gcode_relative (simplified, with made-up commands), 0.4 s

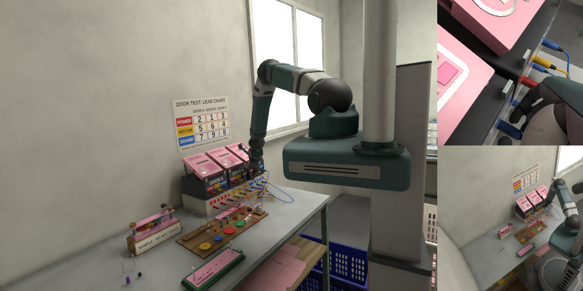R 544 -326 105, 46 37 -81, -11 -88 -46, 11, tips 17 28 107, 18 65 108, 6 43 70. Camera -75 733 527, 58 -79 -18, -81 -57 -10

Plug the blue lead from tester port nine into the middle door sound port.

G91 G1 X-9.6 Y-0.6 Z21.7 A0.0 B0.0 C-0.7 S10.6
M100 (middle) 0.0 0.2 1.7
